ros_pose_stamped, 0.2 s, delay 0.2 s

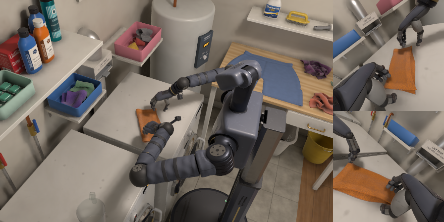R 474 -254 930, 8 15 -99, 94 31 13, 47, tips 15 16 124, 21 78 126, 4 78 125, -12 78 121, -28 80 110. L 439 -62 926, 4 -18 -98, -88 46 -12, 47, tips 15 -16 124, 21 -78 125, 4 -78 126, -13 -78 122, -28 -81 109. Base. Camera 105 989 2224, 18 -68 -71, -95 -31 6
right_pose: {position: {x: 0.4745, y: -0.2539, z: 0.9297}, orientation: {x: -0.581, y: -0.810, z: -0.084, w: 0.009}}
right_gripper: {position: 0.0474}
right_thumb: {thumb_x: 0.0148, thumb_y: 0.0156, thumb_z: 0.1244}
right_index: {index_x: 0.0214, index_y: 0.0778, index_z: 0.1255}
right_middle: {middle_x: 0.0040, middle_y: 0.0782, middle_z: 0.1253}
right_ring: {ring_x: -0.0124, ring_y: 0.0784, ring_z: 0.1214}
right_little: {little_x: -0.0280, little_y: 0.0803, little_z: 0.1096}
left_pose: {position: {x: 0.4385, y: -0.0622, z: 0.9264}, orientation: {x: 0.510, y: -0.855, z: 0.086, w: 0.030}}
left_gripper: {position: 0.0471}
left_thumb: {thumb_x: 0.0150, thumb_y: -0.0159, thumb_z: 0.1240}
left_index: {index_x: 0.0211, index_y: -0.0781, index_z: 0.1252}
left_middle: {middle_x: 0.0041, middle_y: -0.0780, middle_z: 0.1255}
left_ring: {ring_x: -0.0128, ring_y: -0.0781, ring_z: 0.1220}
left_little: {little_x: -0.0275, little_y: -0.0807, little_z: 0.1095}
base: {forward: 0.0000, left: 0.0000, turn_left: 0.000}

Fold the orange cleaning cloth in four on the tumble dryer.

right_pose: {position: {x: 0.4638, y: -0.2239, z: 0.9309}, orientation: {x: -0.650, y: -0.755, z: -0.090, w: 0.013}}
right_gripper: {position: 0.0476}
right_thumb: {thumb_x: 0.0150, thumb_y: 0.0158, thumb_z: 0.1244}
right_index: {index_x: 0.0214, index_y: 0.0781, index_z: 0.1256}
right_middle: {middle_x: 0.0040, middle_y: 0.0784, middle_z: 0.1253}
right_ring: {ring_x: -0.0124, ring_y: 0.0779, ring_z: 0.1215}
right_little: {little_x: -0.0280, little_y: 0.0806, little_z: 0.1096}
left_pose: {position: {x: 0.4579, y: -0.0516, z: 0.9231}, orientation: {x: 0.383, y: -0.918, z: 0.084, w: 0.056}}
left_gripper: {position: 0.0475}
left_thumb: {thumb_x: 0.0152, thumb_y: -0.0160, thumb_z: 0.1241}
left_index: {index_x: 0.0210, index_y: -0.0778, index_z: 0.1252}
left_middle: {middle_x: 0.0042, middle_y: -0.0772, middle_z: 0.1254}
left_ring: {ring_x: -0.0127, ring_y: -0.0783, ring_z: 0.1221}
left_little: {little_x: -0.0275, little_y: -0.0809, little_z: 0.1095}
